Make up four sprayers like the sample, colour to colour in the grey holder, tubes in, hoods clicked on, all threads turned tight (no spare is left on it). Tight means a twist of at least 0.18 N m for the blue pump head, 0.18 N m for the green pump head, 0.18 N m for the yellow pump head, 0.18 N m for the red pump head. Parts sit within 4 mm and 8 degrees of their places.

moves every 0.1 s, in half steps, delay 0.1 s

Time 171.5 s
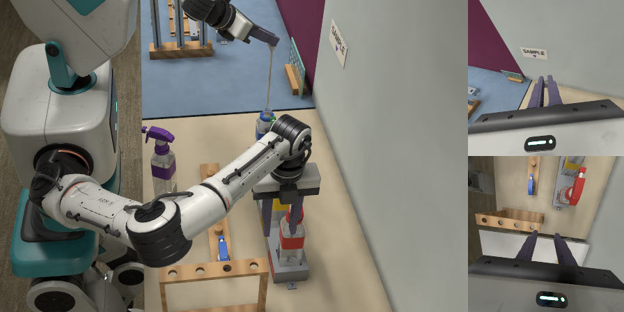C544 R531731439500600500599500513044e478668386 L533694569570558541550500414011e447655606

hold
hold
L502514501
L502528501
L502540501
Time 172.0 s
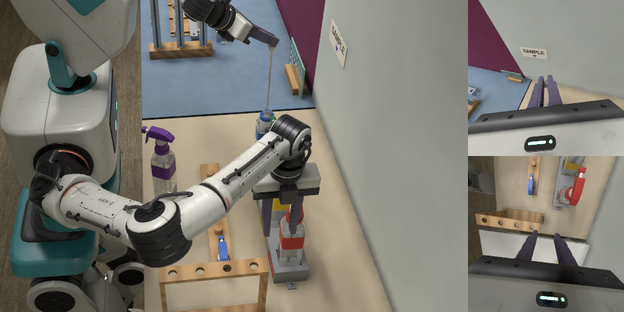C544 R531731439500600500599500513044e478668386 L533695569570559541550500413011e447656606

L500548500
L500568500e515520502
L500588500e521526501
L500598500e525534502
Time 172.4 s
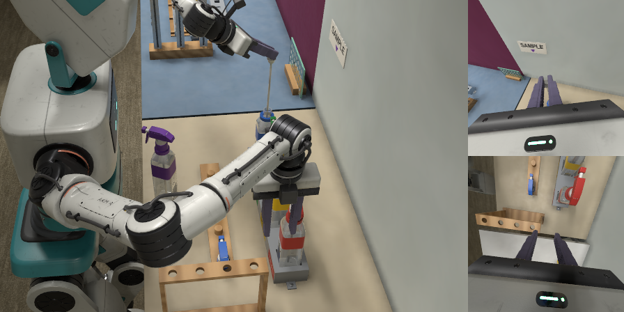C544 R531731439500600500599500513044e478668386 L533707569570558541550500414011e450659607

L500602500e527536498
L500602500
L500598500
L498586499
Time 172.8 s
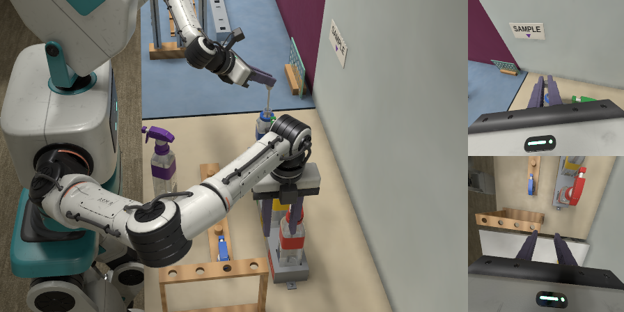C544 R531731439500600500599500513044e478668386 L533729569570558541550500414011e456668606

L498568499e521528492
L500546500
L500528500
L500520500
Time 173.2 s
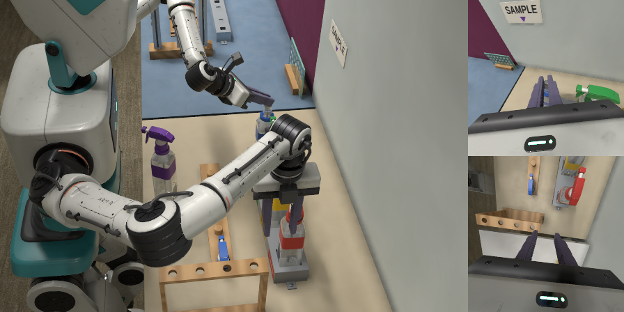C544 R531731439500600500599500513044e478668386 L533745569570558541550500413011e461675605

L500518500
L500510500
hold
hold
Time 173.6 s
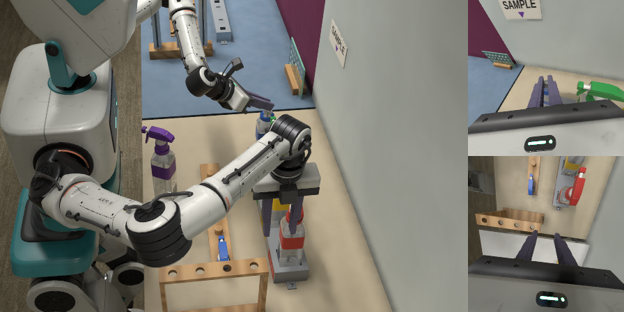C544 R531731439500600500599500513044e478668386 L533748569570558541550500413011e462677605

L500504500500500500517
hold
hold
hold
hold
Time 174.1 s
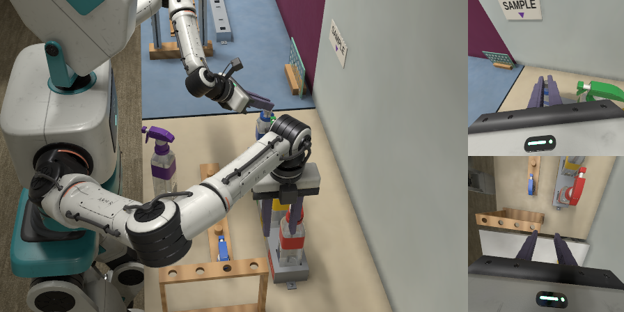C544 R531731439500600500599500513044e478668386 L533748569571558541550500413011e462677605

hold
R498502503 L500496500500500500516
R490514524 L500480500
R480530547 L499466502499502502500
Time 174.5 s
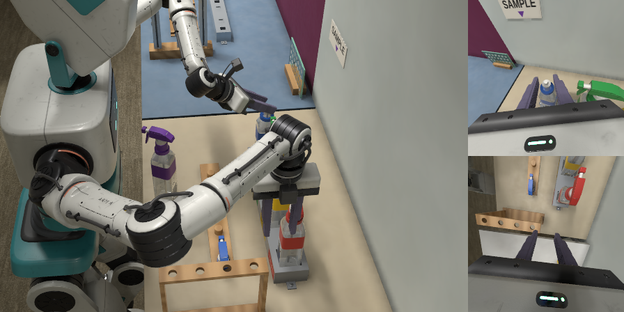C544 R531731439500600500599500513044e478668386 L533748569570558541550500413044e462677605

R471546572e521500527 L494472501496518510500
R464558591e529498540 L491486499493538519500e423484558
R460562598e536504548 L486492500491554525500
R458560596e537506554 L479490499492564531500
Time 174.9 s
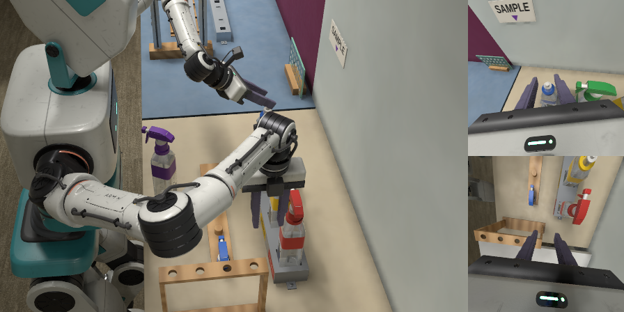C544 R525741454500600499599500513044e483668392 L532743569571564529537501407044e452674612

R462556590e535506557 L477488499497564531500e410498545
R467554583e532508558 L478486501499562528500e439498525
R466554580e532512562 L480486502503560528500e466510516
R465554585502500501500e529516570 L476486504507562530500e495522508
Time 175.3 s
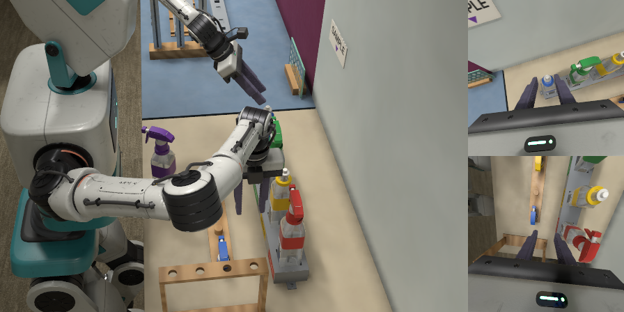C544 R517753474500600499599500513044e491670406 L528740569560580495490501400044e433673623

R463556588e527518576 L471488505511566531500
R463560592e525524587 L469486509517570530500
R460562598e522530597 L468484513522574528500
R459562599e515536599 L469484516525576528500
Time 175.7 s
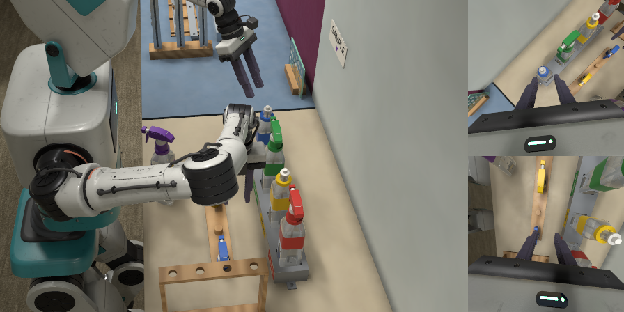C544 R508766494500600499599500513044e497674424 L522737571533592479444501417044e434675623

R459562599e507540601 L469484519528574523500
R460562598e499542599 L474482519530570516500
R464556591e492542592 L477482521530564512500
R472544570 L484486518523550508500
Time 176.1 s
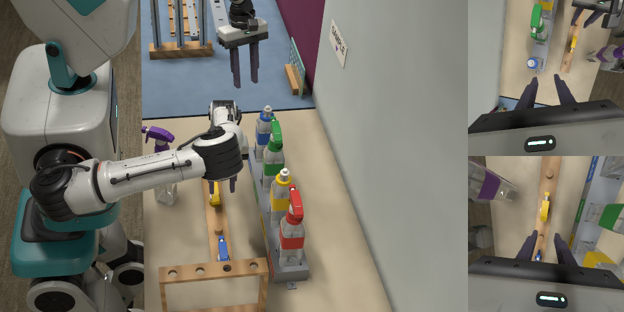C544 R499780516499600499599501513044e499683447 L515733574506599488408500461044e444669616

R481530545 L490490512517532503500
R493514522 L497496505509516501500
hold
R500500500 L500500500
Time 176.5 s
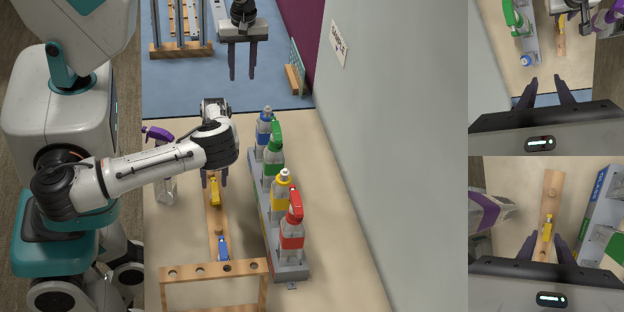C544 R494787527500600499599500513044e497689459 L513731577500600500401500487044e447667613

hold
R500504500
R502524501
R502544501
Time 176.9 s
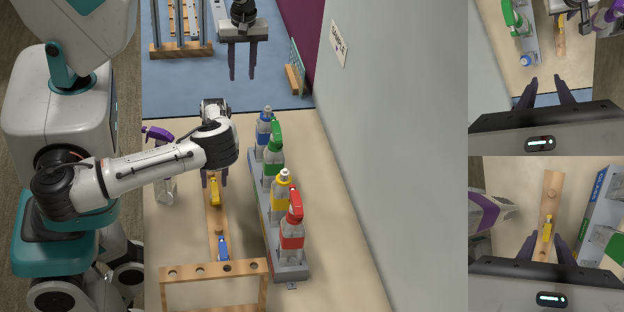C544 R494788527500600500599500513044e497689458 L513731577500600500401500487044e447667613

R502546501
R503534499
R500518500
hold
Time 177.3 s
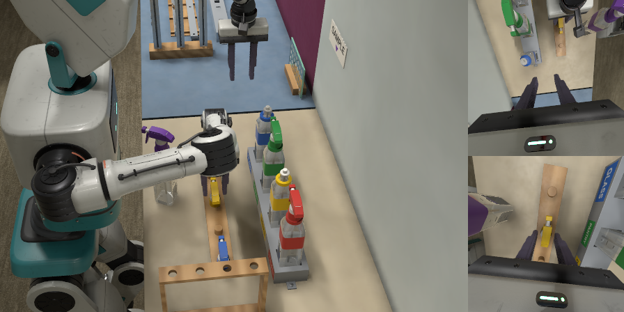C544 R495797527500600500599500513044e497695460 L513731577500600500401500487044e447667613

hold
R500500500500500500466
hold
hold
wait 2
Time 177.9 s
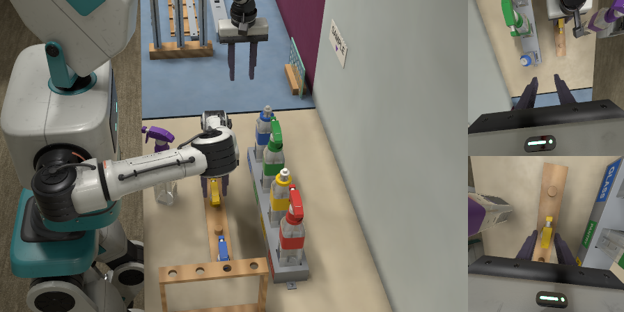C544 R495797527500600500599500513044e497696460 L513731577500600500401500487044e447667613

hold
hold
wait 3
R500472500e500478496
R504444498e501458491
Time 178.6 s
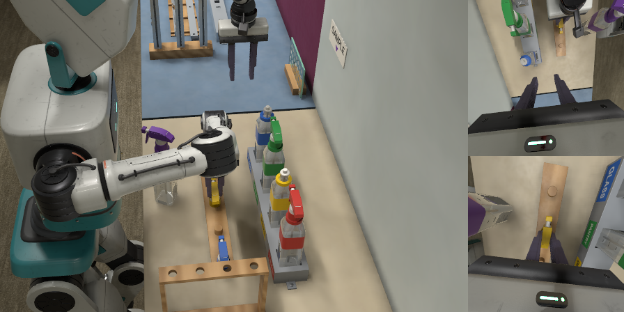C544 R495797527500600500599500513020e497696460 L513731577500600500401500487044e447667613

R516424489500494500500
R532416480500486500500
R548410469500478500500
R558408461500472500500e504456448
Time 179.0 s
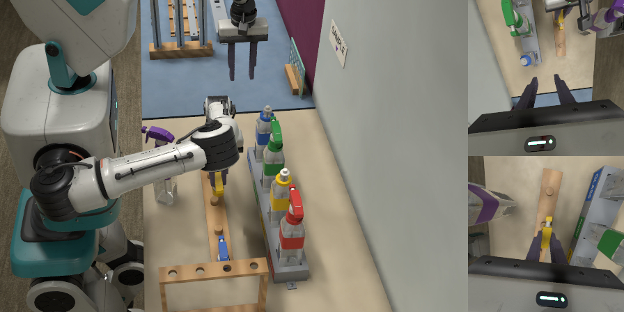C544 R498782525500600500598500518020e498686455 L513731577500600500401500487044e447667613

R563408460499470502500e501460453
R566410459497470501500e498466458
R566412459498468499500e497472463
R566410459500468500500e495472466
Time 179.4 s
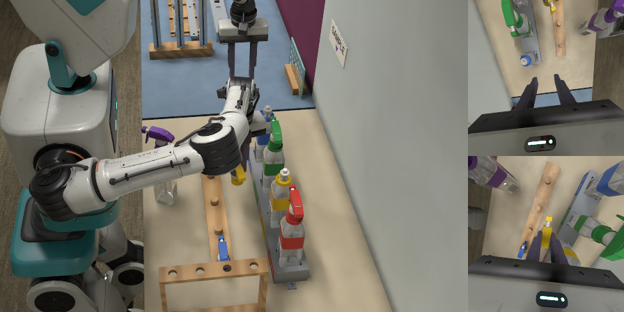C544 R512761516500600500592500540020e498677444 L513731577500600500401500487044e447667613

R567410457500470500500e493470474
R564414458498470499500
R558426464498472499500
R551446468500476500500
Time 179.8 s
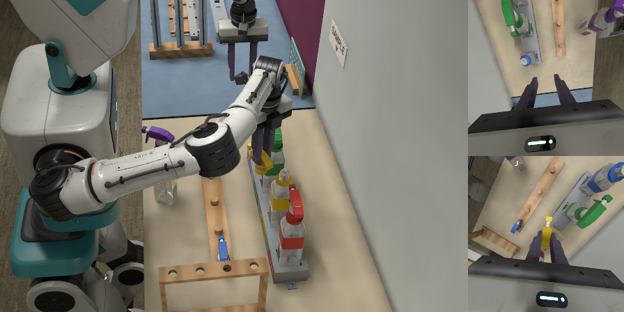C544 R527741506500600500580500560020e497671438 L513731577500600500401500487044e447667613

R536480477501484498500
R519508488499492497500
R508514495498496499500
hold
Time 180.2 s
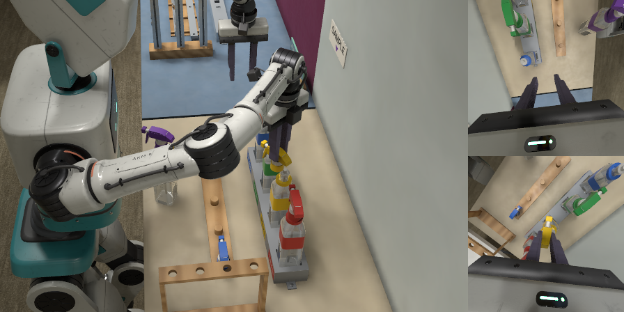C544 R535736501500600500571500570020e497671436 L513731577500600500401500487044e447667613

hold
hold
R504502500510500488500
R510504499521500478500
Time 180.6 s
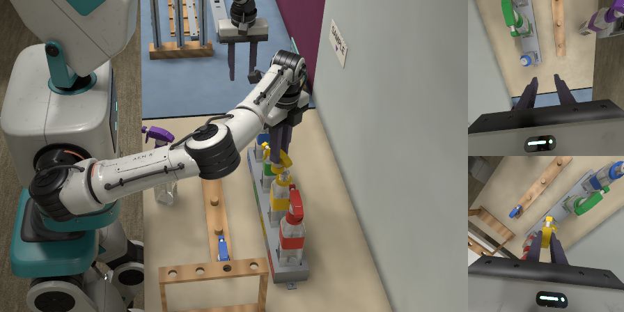C544 R535737501501600501571499571020e497672437 L513731577500600500401500487044e447667613

R509502496528500475500
R508502498527500477500e488498422
R506510499519500481500
R503520499511500490500
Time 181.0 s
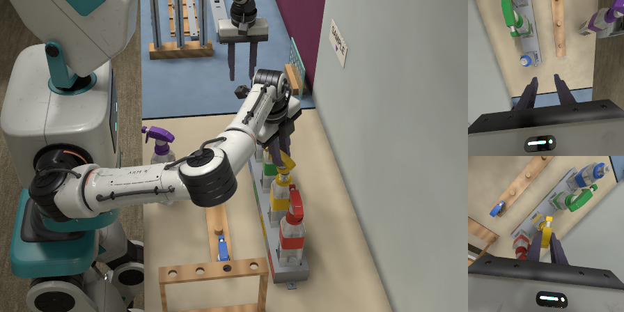C544 R537737501520596519568472568020e495671420 L513731577500600500401500487044e447667613

R502516501505500496500
hold
hold
hold
R500502500
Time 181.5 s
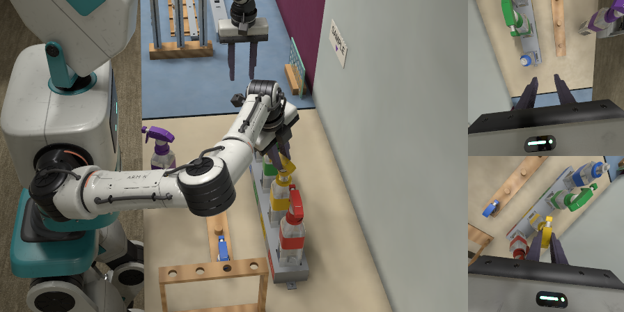C544 R538740501523595523567468567020e495673416 L513731577500600500401500487044e447667613

R500506500
R498508499
R500506500
R503504502
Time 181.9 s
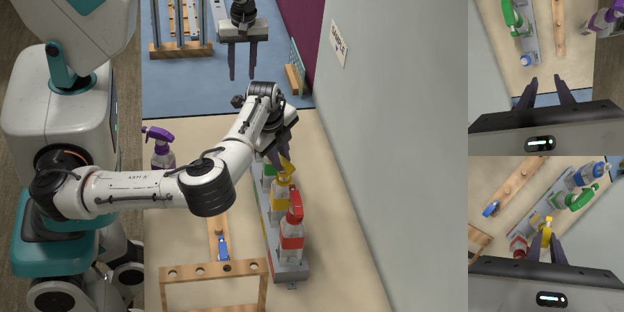C544 R537741501523595523567468567020e495673416 L513731577500600500401500487044e447667613

R504504505
R504504505
R502504504
R502506501499500502500
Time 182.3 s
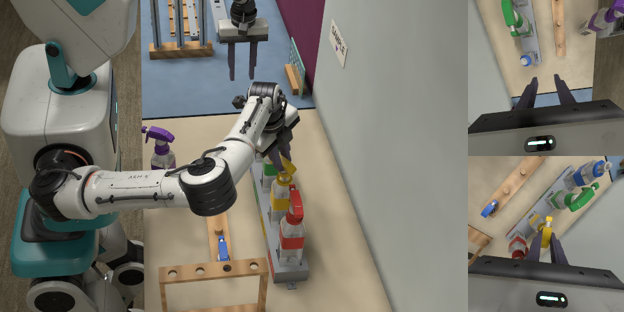C544 R538742502523595522567468567020e496674416 L513731577500600500401500487044e447667613

R502506501498500503500
R503504502493500507500
R504502505488500511500
R506500506487500513500
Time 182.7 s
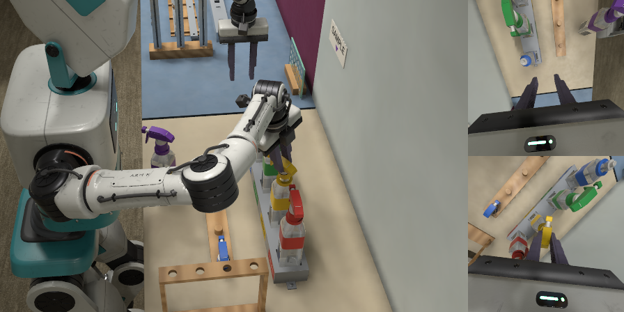C544 R539743502519596519568474568020e496674419 L513731577500600500401500487044e447667613

R504500505485500512500
R503500502485500512500
R502502504487500513500
R504502505487500513500
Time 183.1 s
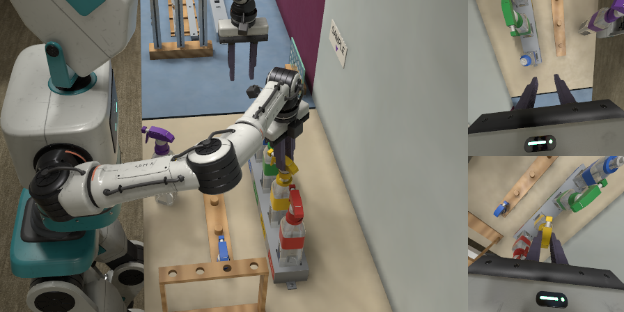C544 R540743503508599508570488570020e498675430 L513731577500600500401500487044e447667613

R505502503485500512500
R503504502490500508500
R500508500
R500508500
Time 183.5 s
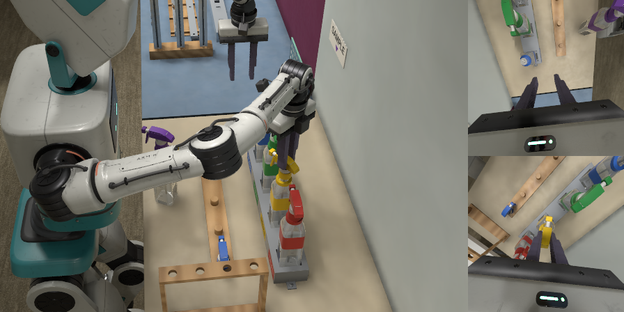C544 R540744504500600500571500571020e498677441 L513731577500600500401500487044e447667613

R500508500
hold
hold
hold
R500504500500530500500e498490503
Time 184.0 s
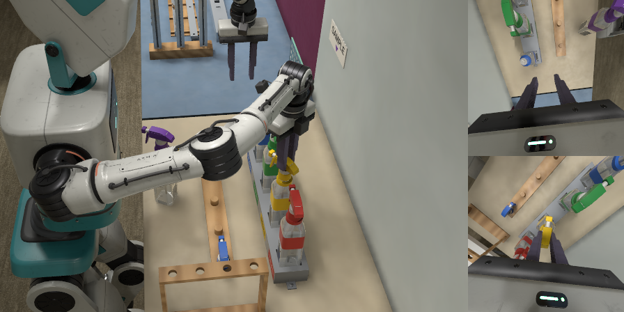C544 R540745504500600500571500571020e498677441 L513731577500600500401500487044e447667613

R500502500500562500500
R500502500500588500500
R500502500500604500500e498492503
R502502501500610500500
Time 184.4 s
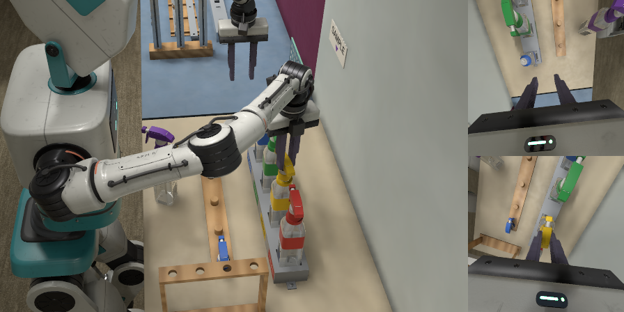C544 R540745504500600500597500526020e498676442 L513731577500600500401500487044e447667613

R502502501500612500500e495488504
R501502498500612500500
R501502498500610500500e495488504
R500502500500596500500
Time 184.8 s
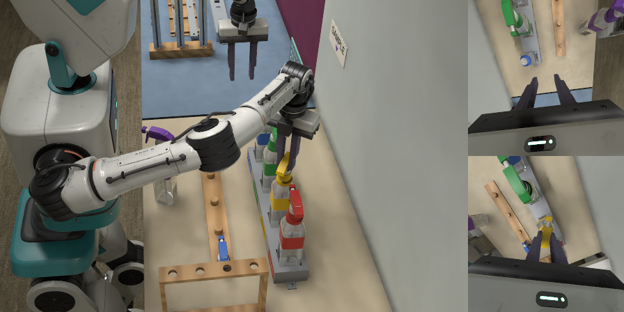C544 R540745504500600500583500444020e497673442 L513731577500600500401500487044e447667613

R500502500500578500524
R500502500500544500500
R500502500500514500500
hold
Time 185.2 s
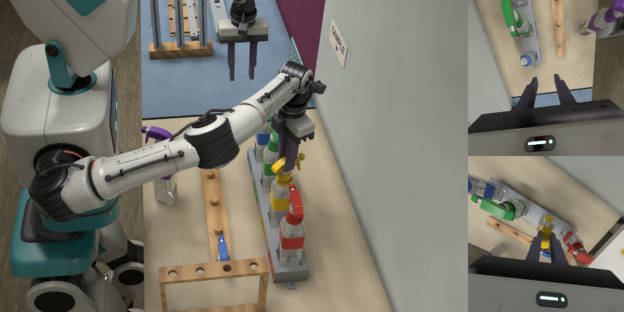C544 R540745504500600500548500413028e496672443 L513731577500600500401500487044e447667613

R500500500
hold
R497500498
R477500488e496482476
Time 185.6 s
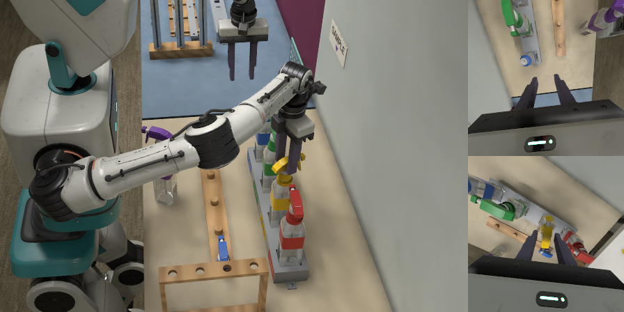C544 R540745504500600500548500412044e496672443 L513731577500600500401500487044e447667613

R460498477e495474459
R470498481e498484470
R490500494
hold
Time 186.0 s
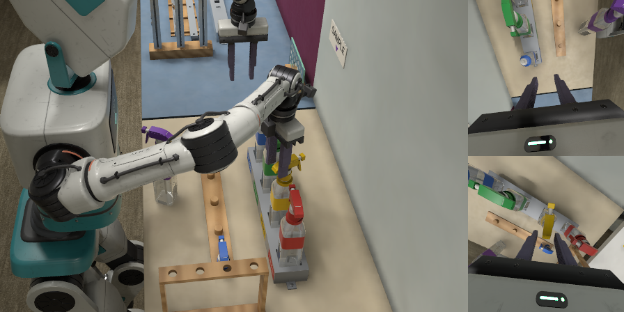C544 R534745500501600500548500413044e496668436 L513730577500600500401500487044e447667613

hold
R475500484
R456500465499500502462
R484498454
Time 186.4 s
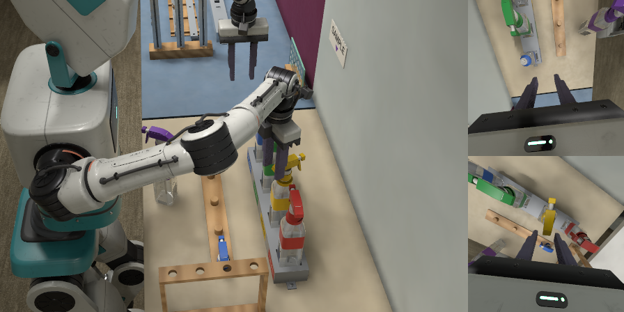C544 R531745498500600500549500413044e495667434 L513731577500600500401500487044e447667613

R522498457
R537502479e502506497
R533502504500498500500
R503500528500484500500
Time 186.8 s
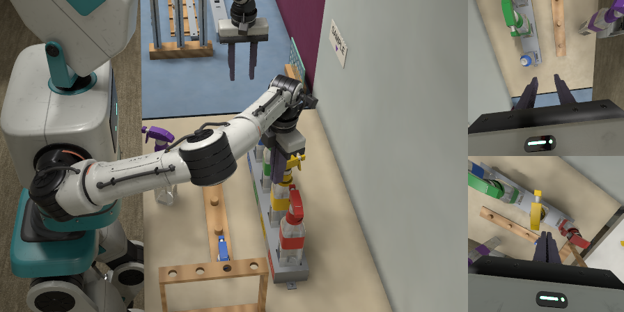C544 R535745491500600500549500413002e495667428 L513731577500600500401500487044e447667613

R475500543500466500500
R474500564500450500500
R488500582500438500500e501514569
R524500579501434498500e502524584
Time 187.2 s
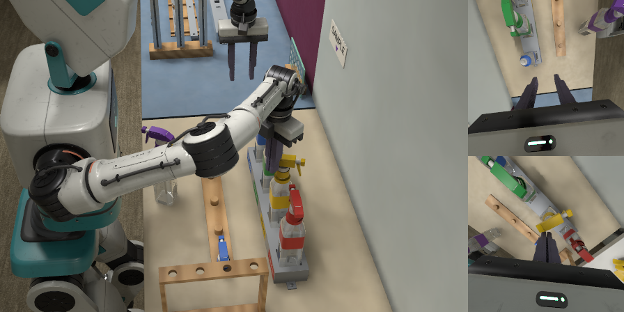C544 R531745503499600500572500431002e496669435 L513731577500600500401500487044e447667613

R554502560501434498500e500540585
R574502521500434500500e499546568
R579502484501432498500e502536539
R563502445502434497500e509514482
